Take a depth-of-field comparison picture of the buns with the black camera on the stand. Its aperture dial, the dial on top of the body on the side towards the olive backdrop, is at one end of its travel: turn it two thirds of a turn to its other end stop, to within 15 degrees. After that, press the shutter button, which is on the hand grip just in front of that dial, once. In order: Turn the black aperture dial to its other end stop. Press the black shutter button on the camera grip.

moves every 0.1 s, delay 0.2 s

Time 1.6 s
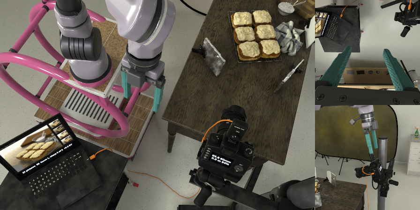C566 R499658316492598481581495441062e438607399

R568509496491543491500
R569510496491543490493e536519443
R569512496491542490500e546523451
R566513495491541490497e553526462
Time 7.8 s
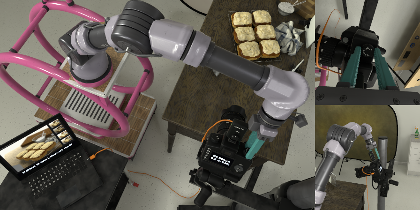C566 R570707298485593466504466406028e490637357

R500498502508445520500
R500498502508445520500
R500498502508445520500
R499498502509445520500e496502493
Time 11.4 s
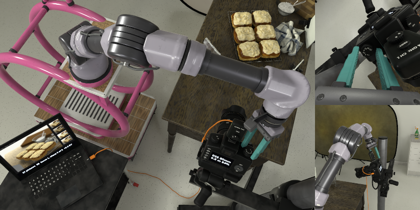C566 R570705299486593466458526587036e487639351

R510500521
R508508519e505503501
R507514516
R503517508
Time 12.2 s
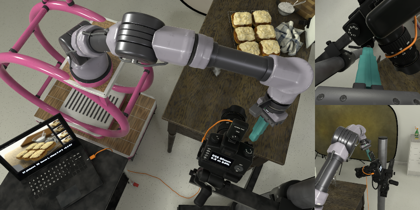C566 R576711309485593466458525587000e491641352

hold
hold
R499499501
R499501500
R498503500
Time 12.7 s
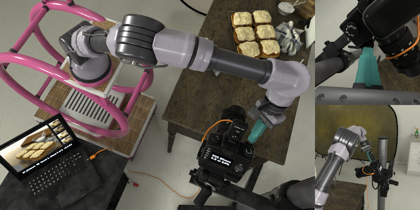C566 R576712309485593466458526587000e491641352

R498503499
R498503499
R499503499
R499502500
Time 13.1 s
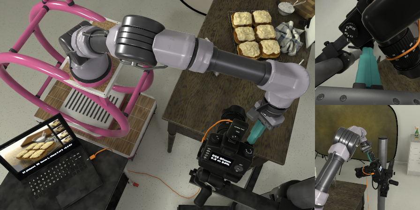C566 R575714308485593466458525587000e491642351

R499502500
R498502500
hold
hold
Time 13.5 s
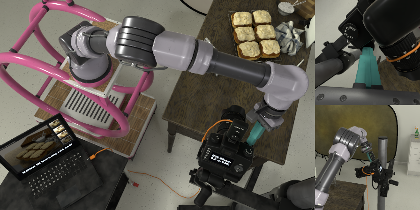C566 R575715308486593466458526587000e491642351

R500494503
R501486506500500500510
R504474510
R506464513500500500540
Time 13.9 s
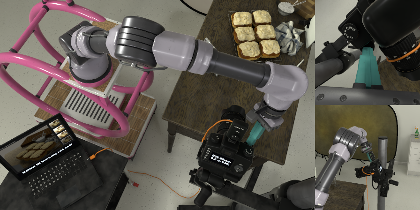C566 R576714308485593466458526587000e491641352

R508459515500500500540
R509459515500500500540e509499513
R511460514500500500540
R511463512500500500540
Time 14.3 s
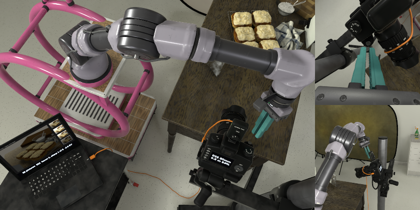C566 R578700313486593466458525587037e493640358

R509471510
R506480506
R503489503
hold
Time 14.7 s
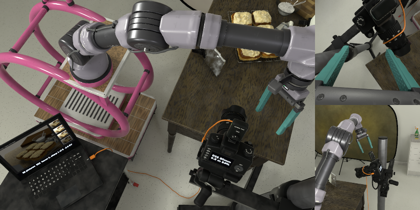C566 R583687317486593466458525587080e499641363

hold
hold
hold
hold
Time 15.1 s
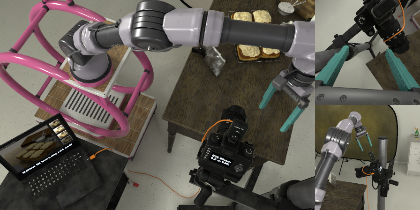C566 R583686317486593466458525587080e500642363

hold
hold
hold
hold
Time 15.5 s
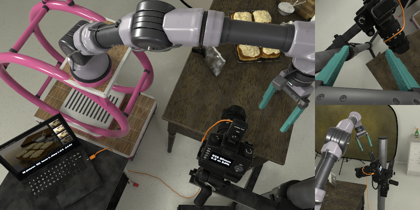C566 R583686317486593466458525587080e500642363

hold
hold
hold
hold
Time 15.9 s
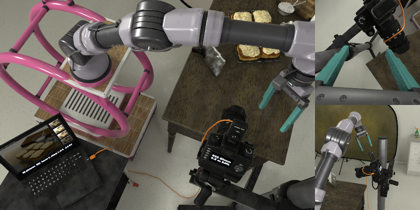C566 R583686317486593466458525587080e500642363

done
